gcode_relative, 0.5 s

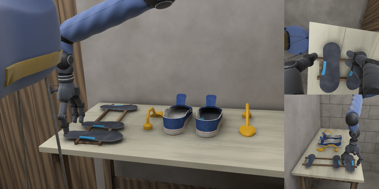R 644 142 67, 0 0 -100, 100 10 0, 86, tips 0 -55 177, 15 55 178, -15 54 178. Base. Camera -357 -519 517, 90 32 -28, 31 -95 -6

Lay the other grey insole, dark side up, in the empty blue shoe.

G91 G1 X-0.2 Y0.6 Z-34.4 A0.2 B-0.1 C-0.5 S70.0
M100 (thumb) 0.0 8.1 0.0
M100 (index) 0.0 -7.3 0.0
M100 (middle) 0.0 -7.1 0.0
